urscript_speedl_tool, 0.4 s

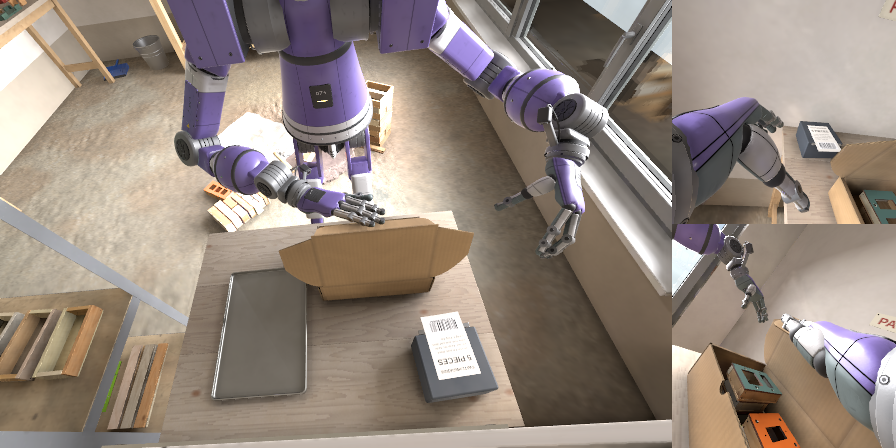R -12 562 383, 57 73 -38, 63 -68 -38, 30, tips 56 104 74, 27 144 97, 4 154 102, -17 151 89. L 300 499 322, -65 71 -27, -30 9 95, 96, tips 15 12 123, 21 -106 124, 4 -106 125, -13 -107 122. Base. Camera 690, -9 81 58, 99 10 0

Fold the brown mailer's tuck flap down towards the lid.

speedl(in_tool([0.025, 0.077, -0.113, 0.00, 0.00, 0.00]), a=5) # right
rq_move(176) # right
set_thumb([0.000, 0.000, 0.000]) # right
set_index([0.000, 0.000, 0.000]) # right
set_middle([0.000, 0.000, 0.000]) # right
set_ring([0.000, -0.012, 0.012]) # right
speedl(in_tool([0.000, 0.000, 0.000, 0.00, 0.00, 0.00]), a=5) # left
rq_move(0) # left
set_thumb([0.000, 0.000, 0.000]) # left
set_index([0.000, 0.000, 0.000]) # left
set_middle([0.000, 0.000, 0.000]) # left
set_ring([0.000, 0.000, 0.000]) # left
set_base([0.000, 0.000, 0.000])
